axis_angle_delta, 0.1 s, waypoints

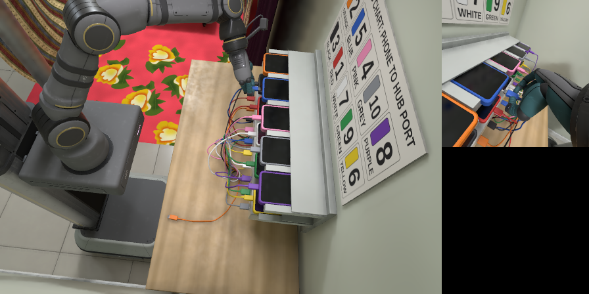R 523 172 237, 42 -3 -91, 1 -100 4, 3, tips 15 27 90, 15 49 92, 6 37 53. Base. Camera 459 -325 832, -1 46 -89, 99 10 4

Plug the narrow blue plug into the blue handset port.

position: 0.9 0.1 0.1; gripper: 0.0; thumb: 0.0 0.8 -0.4; index: 0.1 -0.7 -0.4; middle: 0.0 0.0 0.0
base: 0.1 0.0 0.0
